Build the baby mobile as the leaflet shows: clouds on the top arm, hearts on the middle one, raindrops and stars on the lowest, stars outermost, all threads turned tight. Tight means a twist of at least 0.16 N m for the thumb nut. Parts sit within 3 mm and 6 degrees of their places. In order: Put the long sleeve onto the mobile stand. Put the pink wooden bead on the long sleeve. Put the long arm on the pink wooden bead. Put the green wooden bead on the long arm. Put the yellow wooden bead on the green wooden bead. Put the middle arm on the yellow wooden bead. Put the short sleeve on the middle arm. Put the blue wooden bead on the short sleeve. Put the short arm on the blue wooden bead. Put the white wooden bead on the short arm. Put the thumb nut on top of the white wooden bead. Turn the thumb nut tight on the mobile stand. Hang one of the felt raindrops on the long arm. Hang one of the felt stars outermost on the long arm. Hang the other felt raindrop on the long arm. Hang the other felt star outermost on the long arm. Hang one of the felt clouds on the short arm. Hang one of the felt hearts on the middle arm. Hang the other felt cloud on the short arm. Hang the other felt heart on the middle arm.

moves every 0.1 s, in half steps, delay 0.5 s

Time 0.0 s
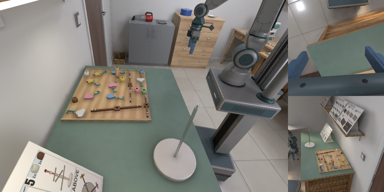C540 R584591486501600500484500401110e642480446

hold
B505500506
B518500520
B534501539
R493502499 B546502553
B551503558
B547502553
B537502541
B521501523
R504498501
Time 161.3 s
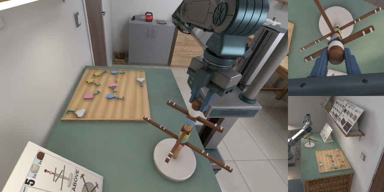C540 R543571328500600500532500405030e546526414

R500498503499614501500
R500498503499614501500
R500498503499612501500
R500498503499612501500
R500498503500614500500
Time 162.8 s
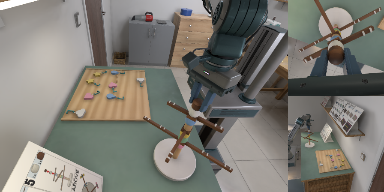C540 R543572328500600500458500591030e567507412

R500498503497612500500
R500498503499614499500
R499496501500606500500
R499496501500566500500
R499496501500524500500
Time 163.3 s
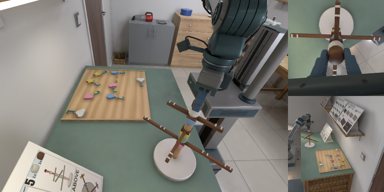C540 R543572328500600500566500575030e567507413

hold
hold
R500496500500500500511
hold
R501500501500492500500
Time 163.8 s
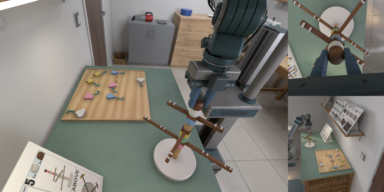C540 R543572328500600500600500504030e571505411

R501502501500452500500
R500502503500410500500e472514511
R499500501501390501500
R500500500501386501500
R501500499500384500500
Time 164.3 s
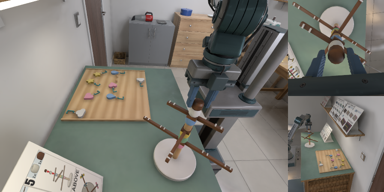C540 R543571328500600500600500503041e571505411

R500500500500384500500
R499500501501384501500
R501500501501384501500e463528506
R503502500500384500500
R500502500500384500500
